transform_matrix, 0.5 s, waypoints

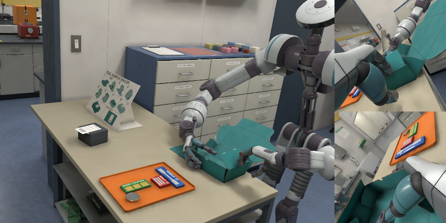R 642 -21 45, -31 93 -21, 95 28 -14, 108, tips 22 -8 153, 30 121 154, 5 120 154. L 553 180 76, 11 -45 -89, -21 86 -46, 48, tips 21 -24 153, 30 -94 155, 5 -93 155. Base. Camera 1571 1039 759, -51 -79 -33, -85 51 9
right matrix: 0.075 0.949 -0.307 0.642 0.239 0.282 0.929 -0.021 0.968 -0.143 -0.205 0.045; gripper: 0.108; thumb: 0.022 -0.008 0.153; index: 0.030 0.121 0.154; middle: 0.005 0.120 0.154
left matrix: -0.971 -0.212 0.113 0.553 -0.240 0.862 -0.447 0.180 -0.003 -0.461 -0.888 0.076; gripper: 0.048; thumb: 0.021 -0.024 0.153; index: 0.030 -0.094 0.155; middle: 0.005 -0.093 0.155
base: 0.000 0.000 0.000

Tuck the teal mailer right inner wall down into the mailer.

right matrix: 0.077 0.948 -0.308 0.641 0.238 0.282 0.929 -0.020 0.968 -0.145 -0.204 0.043; thumb: 0.021 -0.009 0.154; index: 0.030 0.119 0.154
left matrix: -0.949 -0.217 0.228 0.536 -0.314 0.697 -0.645 0.249 -0.019 -0.684 -0.729 0.081; gripper: 0.052; thumb: 0.021 -0.022 0.153; index: 0.030 -0.095 0.155; middle: 0.006 -0.093 0.155
